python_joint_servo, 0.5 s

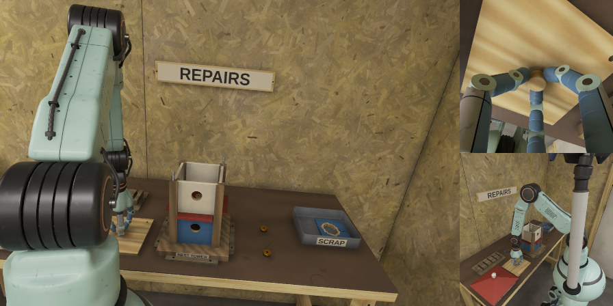R joints -15 40 121 -9 11 113, 370 107 27, 1 1 -100, 1 -100 -1, 19, tips 0 -17 146, 16 9 146, -15 9 146. Torso joints 280. Base. Camera -339 -224 610, 93 -1 -37, 3 -100 9
arm.servo_j([-0.256, 0.702, 2.116, -0.158, 0.190, 1.972])
arm.gripper.move(0.019)
arm.move_thumb(0.000, -0.017, 0.146)
arm.move_index(0.016, 0.009, 0.146)
arm.move_middle(-0.015, 0.009, 0.146)
torso.move(0.280)
base.move(0.000, 0.000, 0.000)

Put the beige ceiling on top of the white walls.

arm.servo_j([-0.262, 0.478, 2.164, -0.110, 0.363, 1.926])
arm.gripper.move(0.003)
arm.move_thumb(0.000, -0.003, 0.141)
arm.move_index(-0.001, -0.001, 0.137)
arm.move_middle(0.001, 0.000, 0.137)
